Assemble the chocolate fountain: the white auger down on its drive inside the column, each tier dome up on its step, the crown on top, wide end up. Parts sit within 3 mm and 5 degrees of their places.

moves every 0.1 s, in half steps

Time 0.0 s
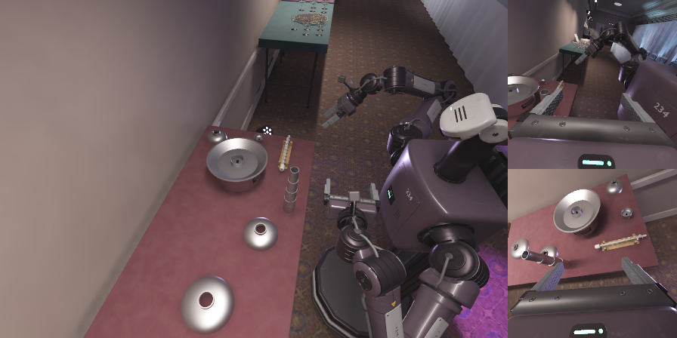C549 R570663462436576499527524593110e684639473 L567643363526520595596489476110e578686257

R502498499 L502500499
B501496502
B504487508
L503498501 B508474515
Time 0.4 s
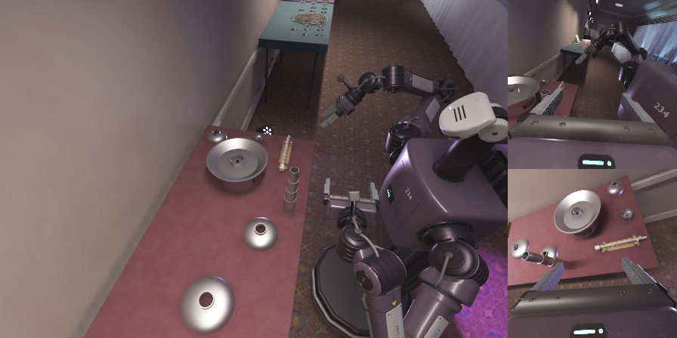C549 R568662463436576498526524594110e682639476 L567643364524520595597489478110e578686258

B512462522
B515453527
B517447531
B518445532
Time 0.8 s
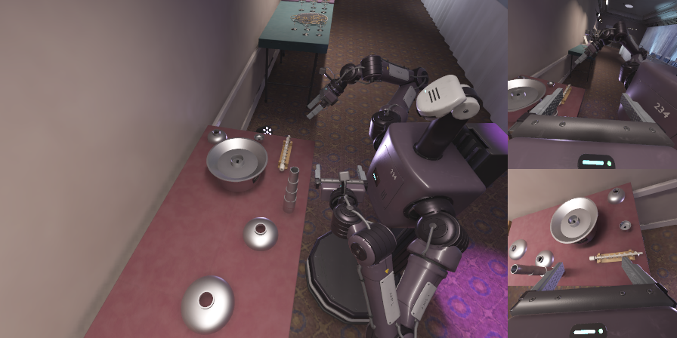C549 R556663478436576493519525595110e668639499 L562643379517520596598489485110e582686274

B518446532
B516450530
B514456526
B511466520
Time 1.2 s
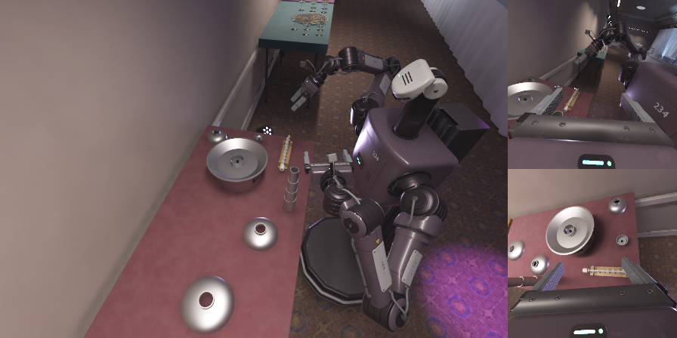C549 R538663494437577486509525596110e649639524 L554643396507520598599489495110e585686291

B507478513
B503490506
hold
hold
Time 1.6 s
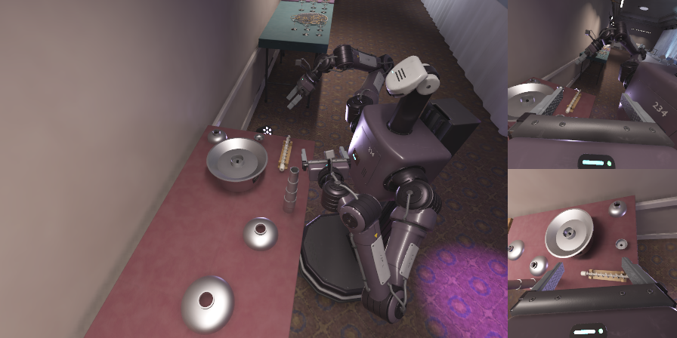C549 R536663495437576486508524597110e644639530 L553643397506520598599489497110e586687296

hold
hold
hold
hold
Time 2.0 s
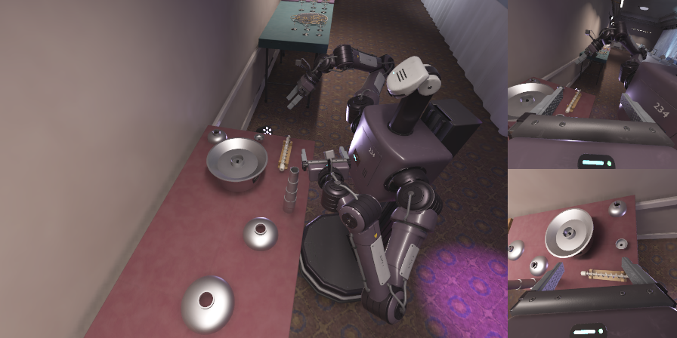C549 R535663495437577486508525597110e644639530 L553643398506520598599489497110e586686296

hold
hold
hold
R502490499e498490501 L502492499e500492500
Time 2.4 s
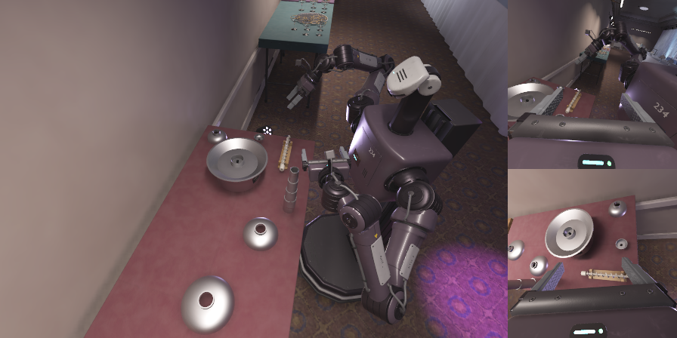C549 R535663495437576486508524597110e644639530 L553643398506520598599489497110e585686296

R502480499e498480501 L502480499e500480500
R502470499e498468501 L502468499e500470500
R504460499e496462501 L504460499e498462501
R504452499e494456502 L504454499e496456501
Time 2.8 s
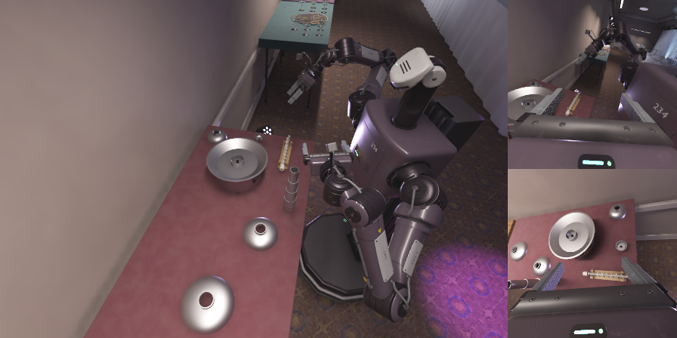C549 R536655495437576486508524597110e644633530 L553635398506520598599489497110e585680296

R502448499e494452502 L502448499e494452500
R502454499e496456501 L502454499e496456499
R502462499e498462501 L502462499e500462500
R502462499e498462501 L502462499e502462499
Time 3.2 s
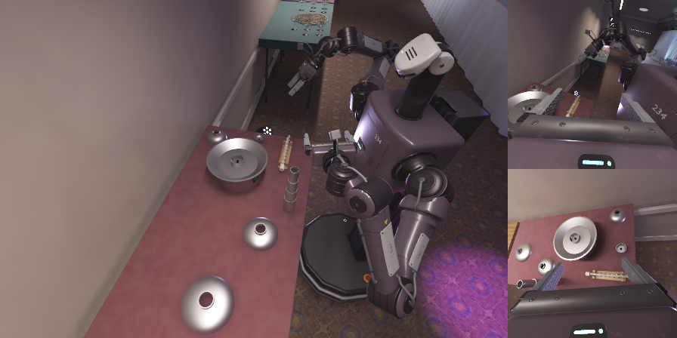C549 R535645495437577486508524597110e643624530 L553625398506520598599489497110e584670296

R502458499e498460501 L504460499e500460500
R504460499e498460501 L504462499e500462500
R504460499e498460501 L502460499e500462500
R502462499e498460501 L502462499e500462500
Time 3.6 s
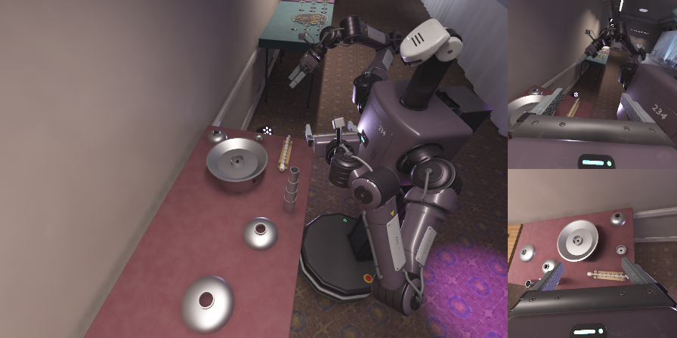C549 R535636495437577486508524597110e644615530 L553616398506520598599489497110e584662296

R502460499e498460501 L502460499e500462500
R502462499e498462501 L504462499e500462500
R502462499e498462501 L504462499e500462500
R504464499e498462501 L504464499e500464500
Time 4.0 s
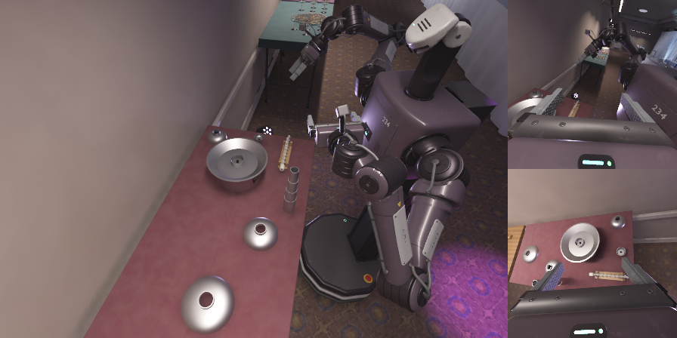C549 R535629495437577486508524597110e643606530 L553609398506520598599489497110e584653296

R504460499e498462501 L502460499e498462501
R502462499e496462501 L502462499e500462500
R502462499e496462501 L502462499e502462499
R504462499e498462501 L504464499e502464499
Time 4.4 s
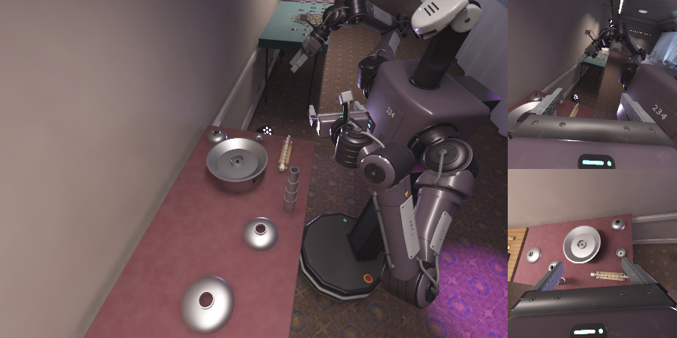C549 R535620495437577486508524597110e643598530 L553599398506520598599489497110e584645296

R504462499e498462501 L504464499e500464500
R502466499e498462501 L504466499e503466501
R502474499e502466499 L502474499e506468500
R504484499e502478499 L502484499e506480500
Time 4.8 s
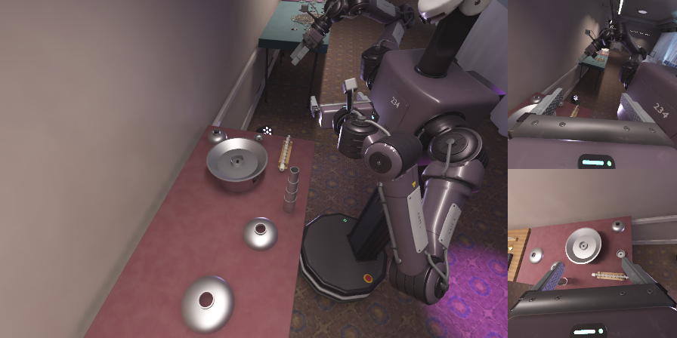C549 R535613495437576486508524597110e644590530 L553593398506520598599489497110e585637296

R504494499
hold
hold
hold
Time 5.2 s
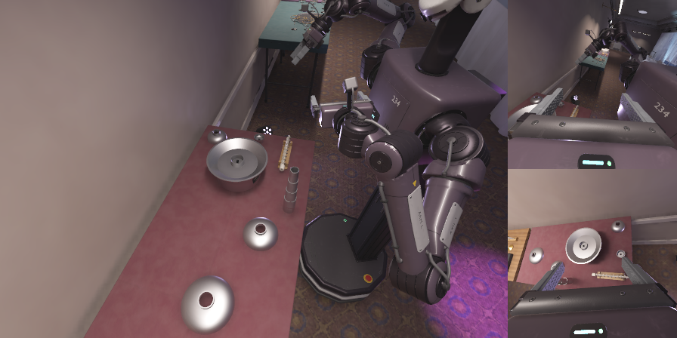C549 R535613495437577486508524597110e644589530 L553593398506520598599489497110e586636296

hold
R504506499497502499460
R504518501496506495460
R503534503492512490460e482504510
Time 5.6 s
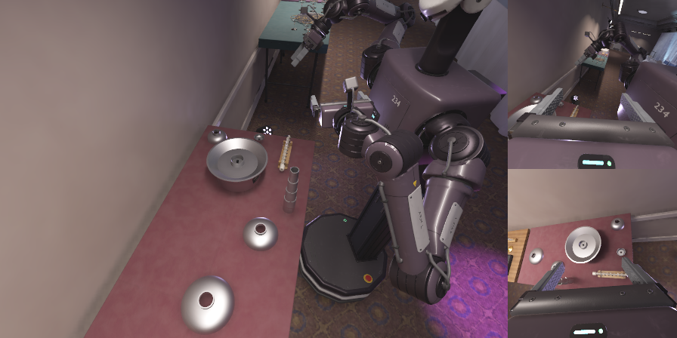C549 R536616496439578486512526596110e644589530 L553593398506520598599489497110e586636296

R503548503487518485500e464524524
R503562503484522482500e457536529
R506570504482522478460e470516516
R508572504482524476461e490484503
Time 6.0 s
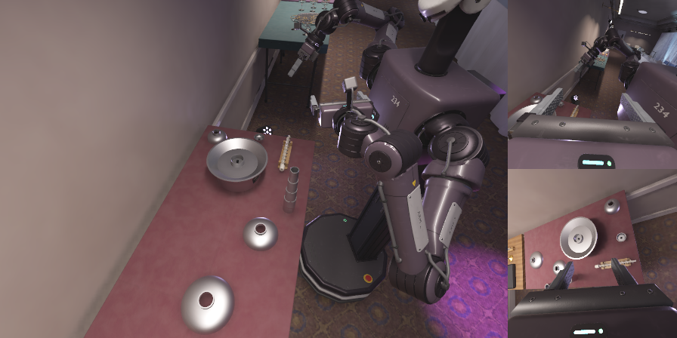C549 R536629496447584485529534589070e637594534 L553593398506520598599489497110e585636296

R508572504482526478500e493474498
R508570504482524478500e487482504
R508570504482524478500
R506572504482526478500
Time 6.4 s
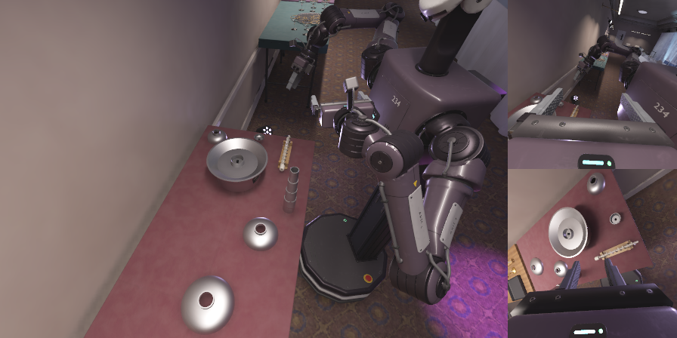C549 R537647498461590481554539574046e635590535 L553593398506520598599489497110e585636296

R504572505482524478500
R506570504482524478500
R508570504483524480500
R507570502483524480500
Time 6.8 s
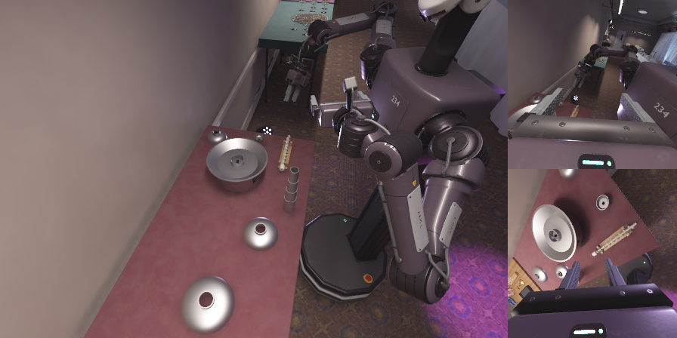C549 R537664499472592474573538557046e629589537 L553593398506520598599489497110e585636296

R504568501482524478500
R505568503482526478500
R505570503482526478500
R505570503482524478500e462520512
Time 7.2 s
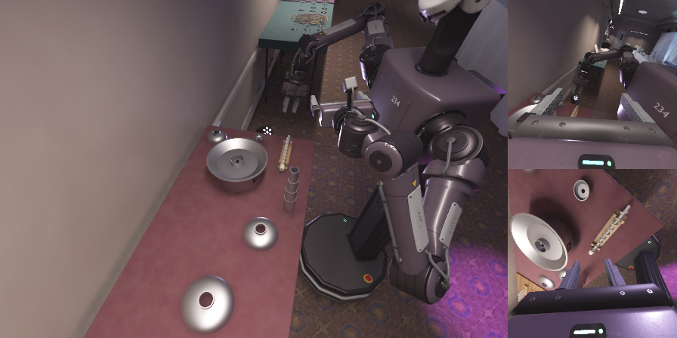C549 R538680499482592466588530536046e621591539 L553593398505520598599489497110e585636296

R504568501482524478500
R504566499482524478500
R506568498482524478500
R505568496483526480500
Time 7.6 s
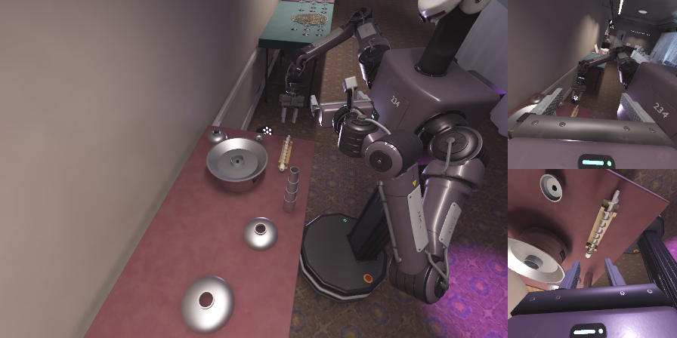C549 R538696500490589456597518515046e611596541 L553593398506520598599489497110e585637296

R505568496483526480500
R503568497482524478500
R503566495482524478500
R502566493483524480500
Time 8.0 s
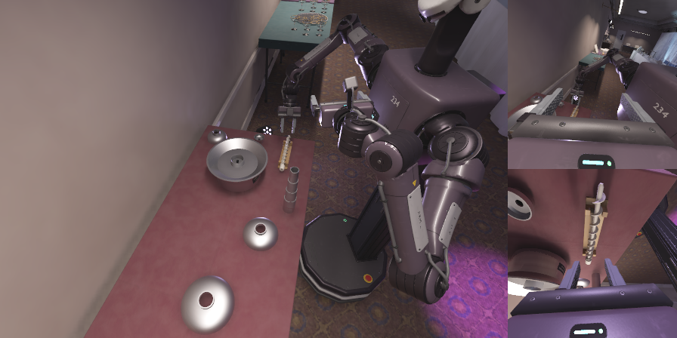C549 R539712499495583445600502494046e601602542 L553593398506520598599489497110e585637296

R502566493483524480500
R504558492484522482500
R504548494487518485500
R503534495492514488500
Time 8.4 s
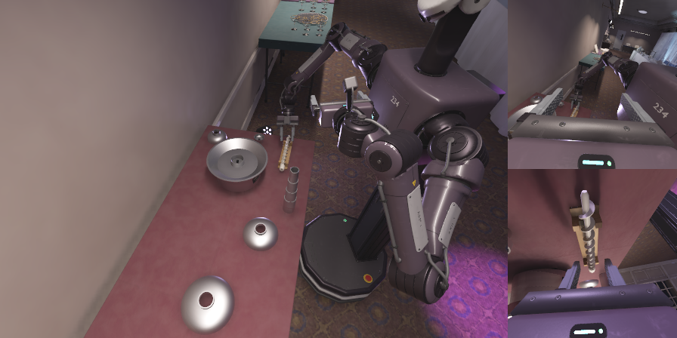C549 R539724498497577436597487480046e592609540 L553593398506520598599489497110e585637296

R501520496496508493500
R503510497497504497500
hold
hold
hold
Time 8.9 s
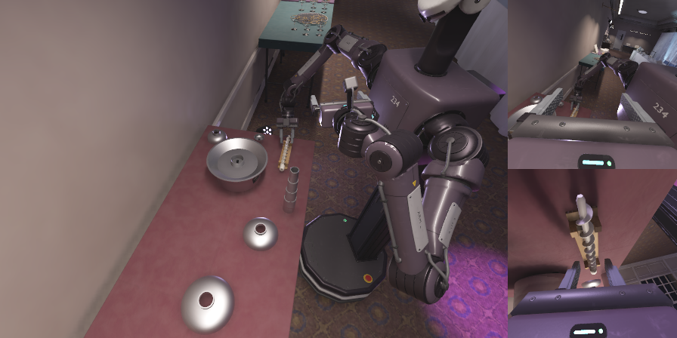C549 R539726497497575434596484477046e590611540 L553593398506520598599489497110e585637296

hold
hold
R501496497
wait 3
R503502495501500502496
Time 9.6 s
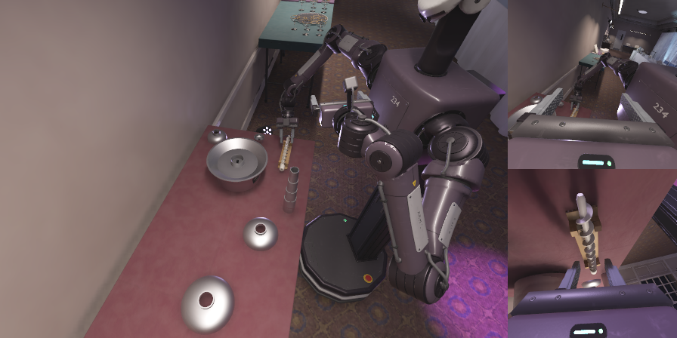C549 R539726497497576435596484477046e590611540 L553593398506520598599489497110e585637296

R502510493
R503520489
R501526485
R500530481
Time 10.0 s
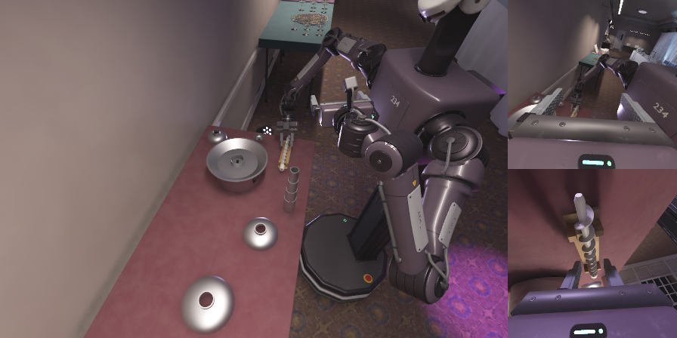C549 R539731495497576435596485477042e588614539 L553593398506520598599489497110e585637296

R500530481
R501524485
R501516489
R502510493
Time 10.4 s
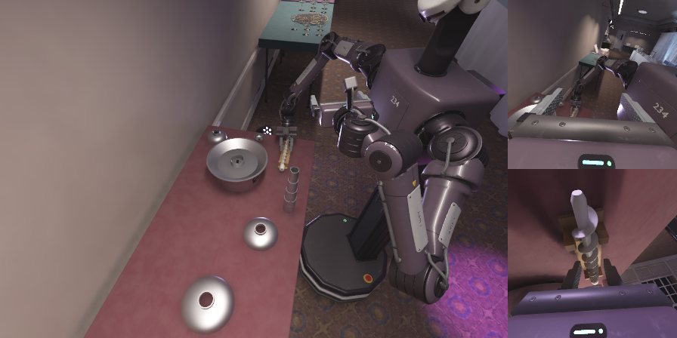C549 R539737492497576435596485477042e585618537 L553593398506520598599489497110e585637296

Re491500497
R501500497
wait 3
R502498499500500500460
R502498499500500500460
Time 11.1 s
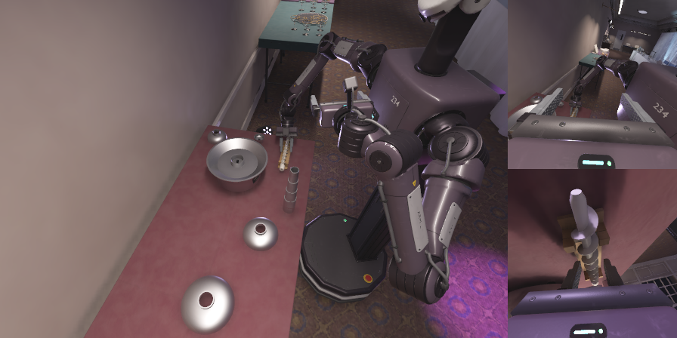C549 R539737491497576435596485477042e584618537 L553593398506520598599489497110e585637296

R502500499500500500460
hold
R504498499500500500470
hold
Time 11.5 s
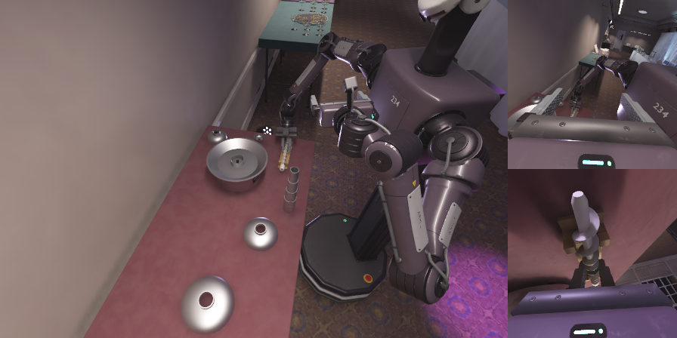C549 R539737492497576435596485477023e584618537 L553593398506520598599489497110e585637296

hold
hold
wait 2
R499490498
R501478497
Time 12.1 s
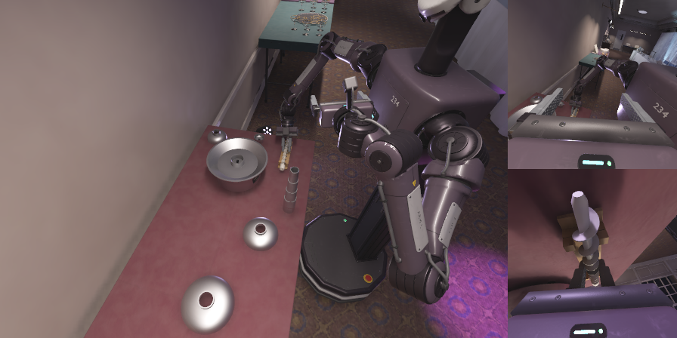C549 R539737492497576435596484477022e584617537 L553593398506520598599489497110e585637296

R501466497501500502500
R501456497501498504500
R497448497502492508500
R492446494506486511500
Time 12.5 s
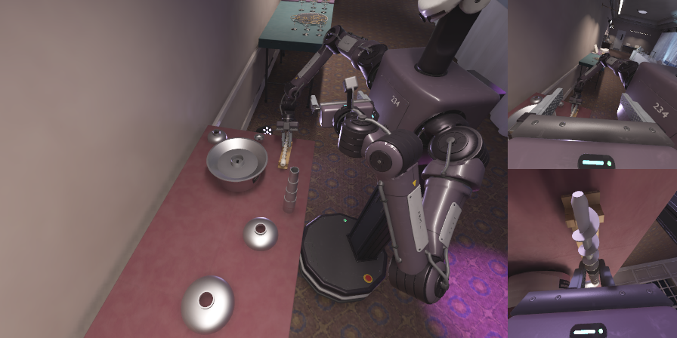C549 R538726491496577436598489481022e589612539 L553593398506520598599489497110e585637296

R489452493507482517500
R486458490507478521500
R484462488507476523500
R482464489509474522500
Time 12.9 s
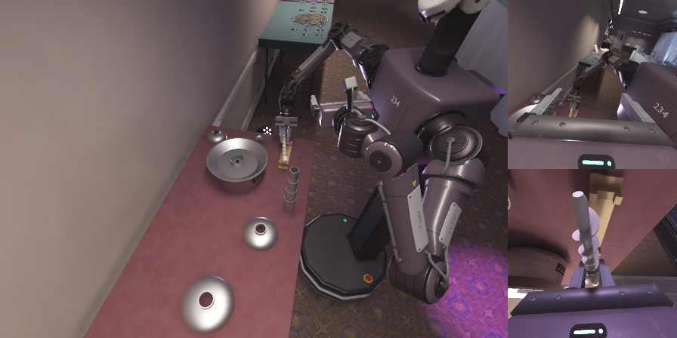C549 R534717489494580440600506498022e593608540 L553593398506520598599489497110e585637296

R482464489510474524500
R481462487510474524500
R481462485510474524500
R481464487510476524500
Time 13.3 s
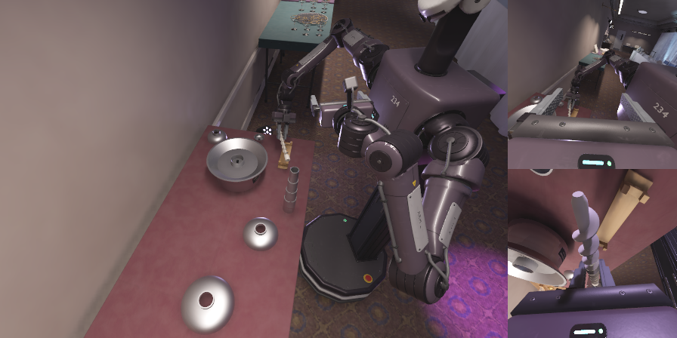C549 R529709487491583445595523519022e595606541 L553593398506520598599489497110e585637296

R479466488508476525500
R479466486508474525500
R478464484510474524500
R480464483510474524500
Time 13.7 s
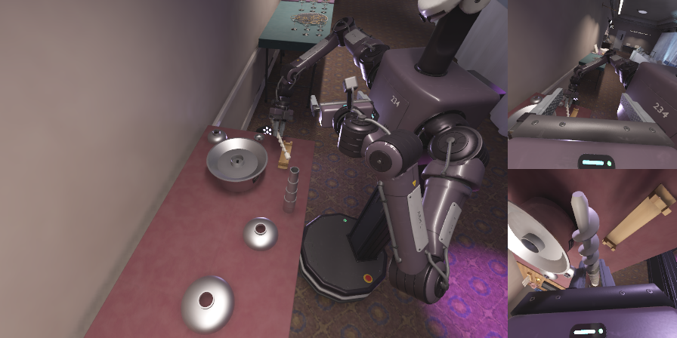C549 R524702484485584448584538539022e596604541 L553593398506520598599489497110e585637296

R480464483510474524500
R478466484510476524500
R476466485508476525500
R478466484508474525500
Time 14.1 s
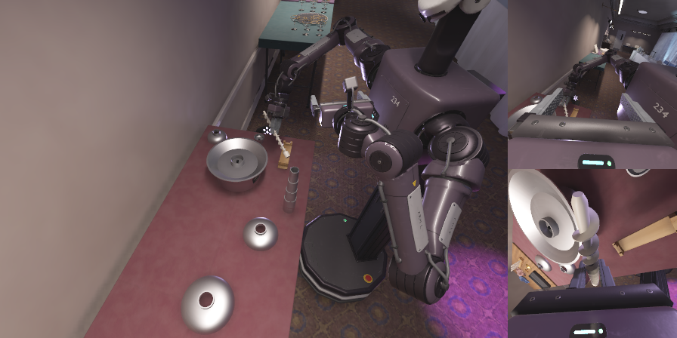C549 R520695481480585451568548555022e597604541 L553593398506520598599489497110e585637296

R477466482510474524500
R477468480510474524500
R475468481510474524500
R475468483509476522500
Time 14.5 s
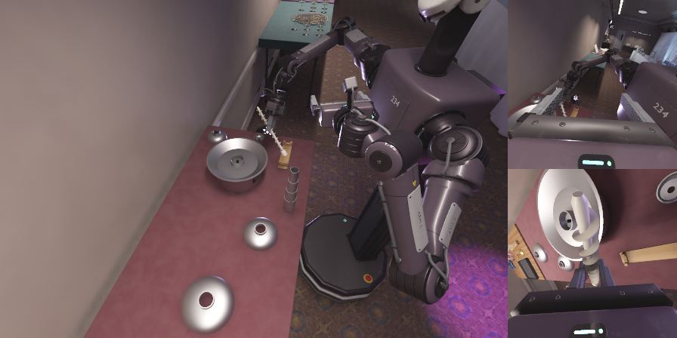C549 R514689477474584453546554571022e596604541 L553593398506520598599489497110e585637296

R475468481510476524500
R475468481508474525500
R474468479508474525500
R472470480510474524500
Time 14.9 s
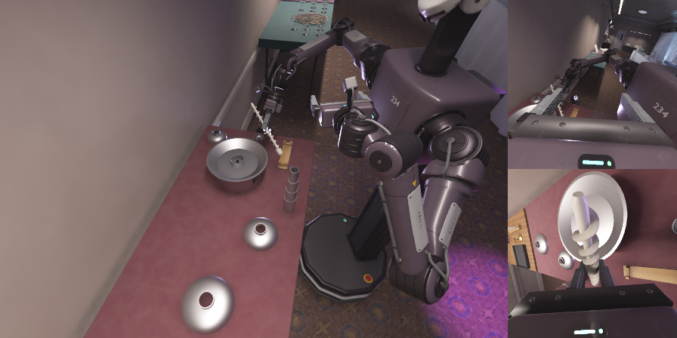C549 R507681473467582453517554582022e594604541 L553593398506520598599489497110e585637296

R472472480510476524500
R472472480510476524500
R472472480510474524500
R472472480508474525500
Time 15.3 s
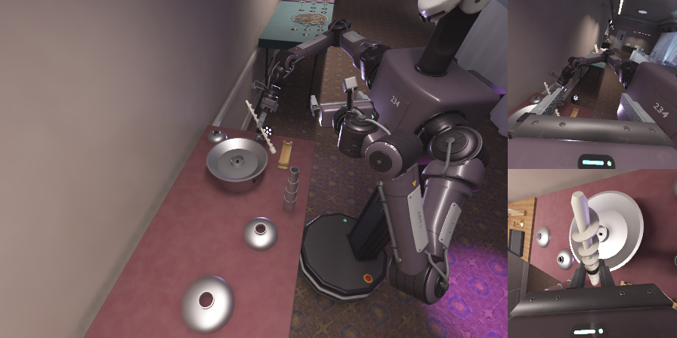C549 R500675468462579452491548587022e590605540 L553593398506520598599489497110e585637296

R472474478508474525500
R470476478510474524500
R470480478510476524500
R469480476510476524500
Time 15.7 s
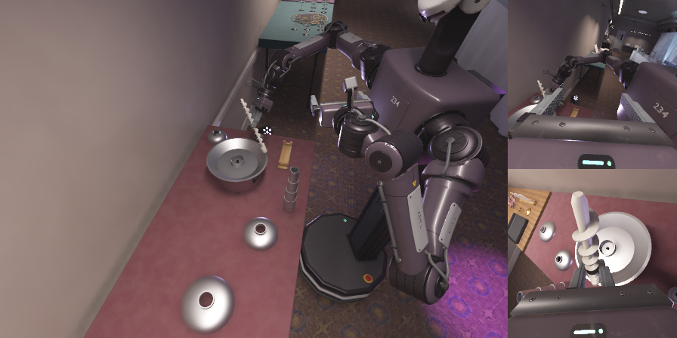C549 R494671464458575450468539586022e586607539 L553593398506520598599489497110e585637296

R467482475510474524500
R465484478508474525500e472502492
R465488478508474525500
R465492478511476526500
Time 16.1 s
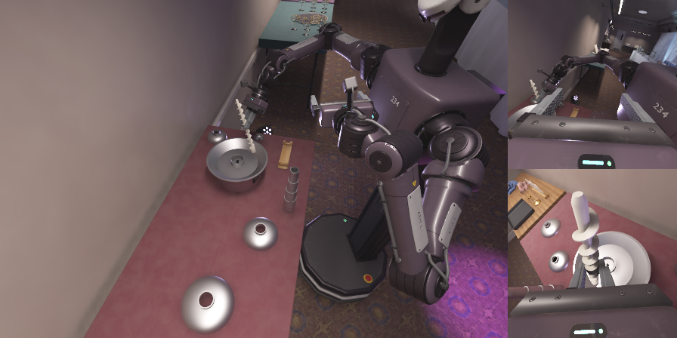C549 R484668459454570446442523579022e580608537 L553593398506520598599489497110e585636296

R467498477510476524500
R467502477510474524500
R470510480509476522500
R476518485506480519500
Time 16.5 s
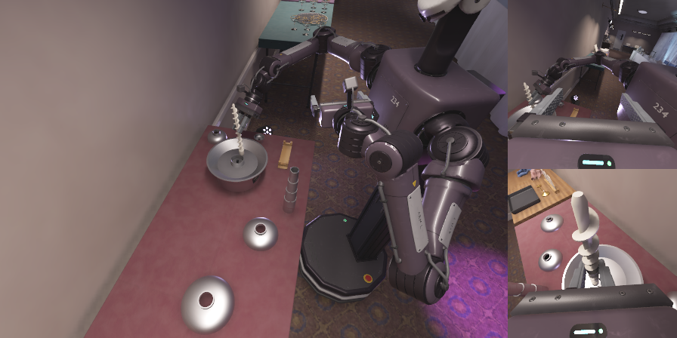C549 R477670454452566442426506567022e574610534 L553593398506520598599489497110e585636296

R484522488504486513500
R489524493503492510500
R497520497502496506500
R501514497
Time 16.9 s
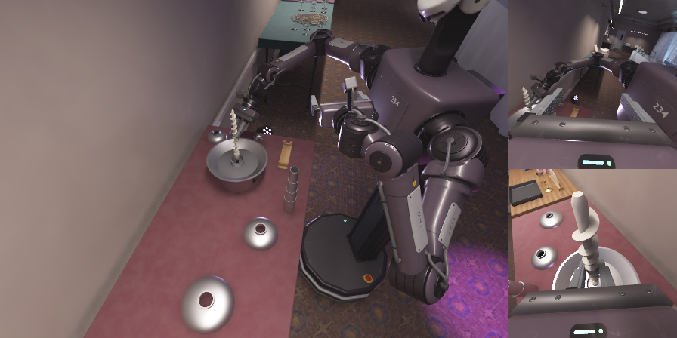C549 R474675453452564440422500563022e571612533 L553593398506520598599489497110e585637296

R504506499
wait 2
R502498499
hold
R502500499
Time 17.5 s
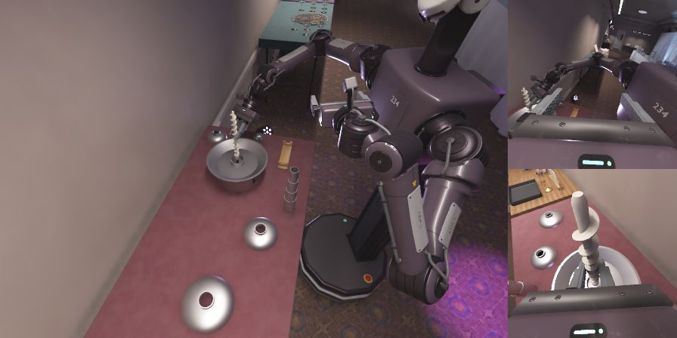C549 R474676453452564440422500563022e571612533 L553593398506520598599489497110e585637296

R502502499
R504508499
R504512499
R503512501
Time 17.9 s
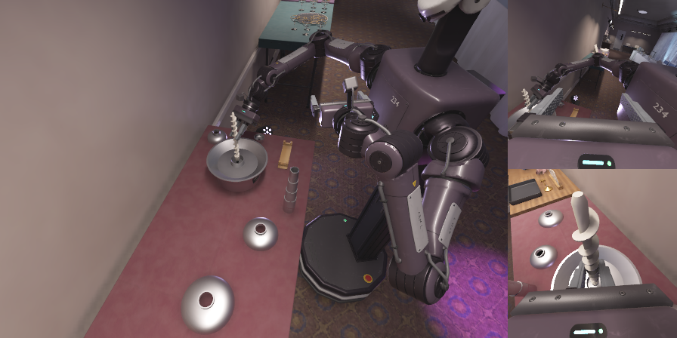C549 R474678453452564440422500563022e571613532 L553593398506520598599489497110e585637296

R503514501
R502514499
R502514499
R504512499
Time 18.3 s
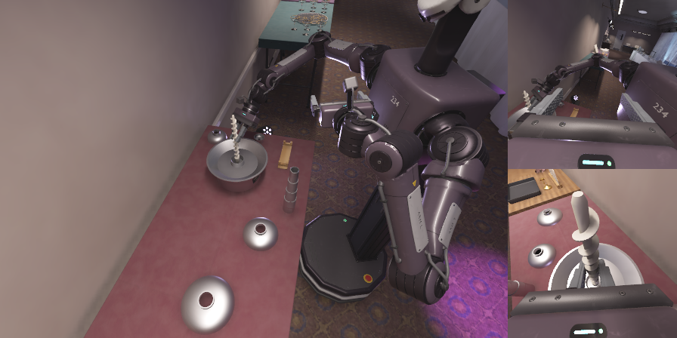C549 R474681453452564440422500563022e570614532 L553593398506520598599489497110e585637296

R504510499
R502506499
R502504499
hold
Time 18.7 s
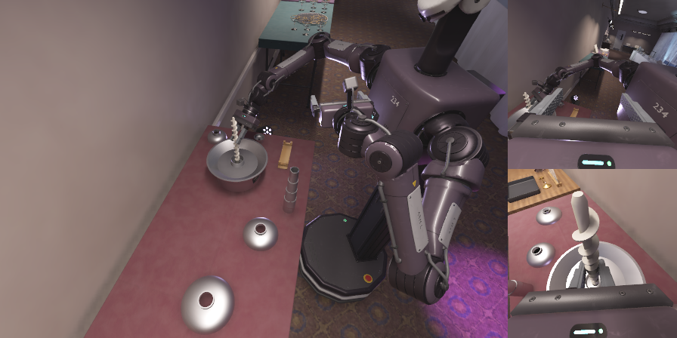C549 R474683453452564440422500563022e570615532 L553593398506520598599489497110e585637296

hold
R502500499502498499517
hold
R502500499500500500500
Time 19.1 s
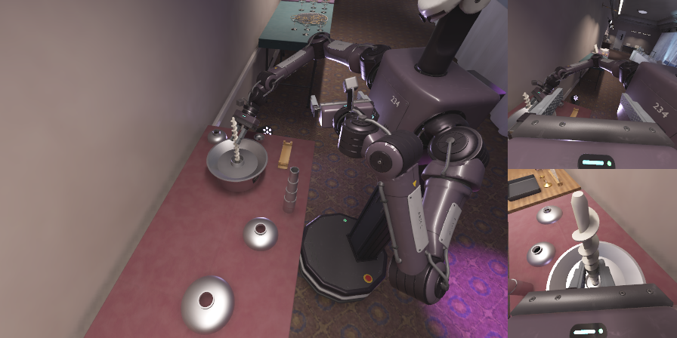C549 R474683453453565440422500562022e570615531 L553593398506520598599489497110e585637296

hold
hold
hold
hold
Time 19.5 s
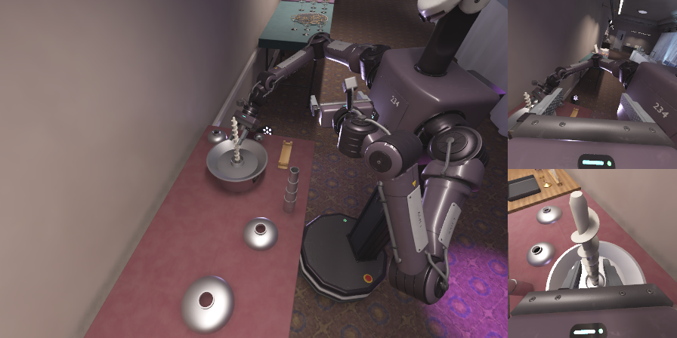C549 R474684453452565440422500562039e570615532 L553593398506520598599489497110e585637296

hold
hold
R508492504500500500506 L503512497498500501461
R511486509 L500530494496498501500
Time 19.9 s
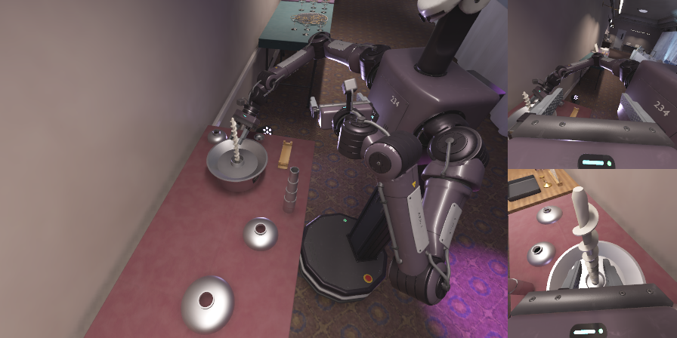C549 R475683454452565440422500562039e570615532 L553595398505521598599489497110e586637296

R517478520500502500500 L497552490492496501500
R524472530500506500500 L495574485487494500500
R529472545501514502500 L494592481484494501500
R534474558499520503500 L493604477482494504500
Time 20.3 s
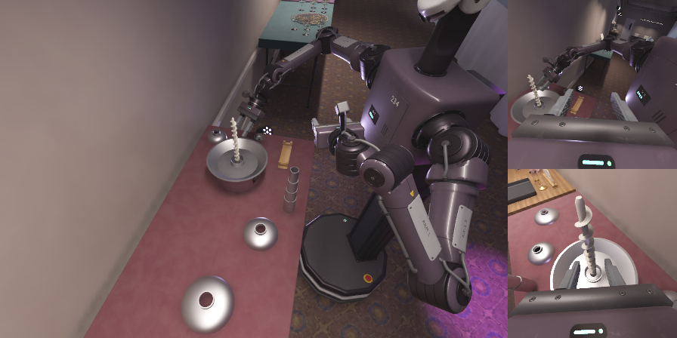C549 R480677462447564444427499568045e578611536 L550613394501531595599490502071e596638292

R537480568499526503500 L492610475482492502500
R536488572499530503500 L489610474482492502500e549500488
R535492575499532503500 L489610474482492502500e541500491
R535496577499534503500 L489612474480492502500e535496491
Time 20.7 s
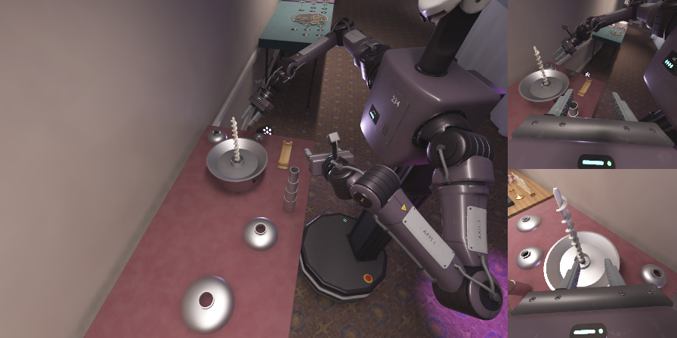C549 R488675479435563458445499584045e594604541 L548638389495544590599492509071e608638289

R536500579499534503500 L489612474480492502500
R534502579499534503500 L488608477482492502500
R536506579501534502500 L488610481482492502500
R536506579501534502500e547484497 L486610483482492502500
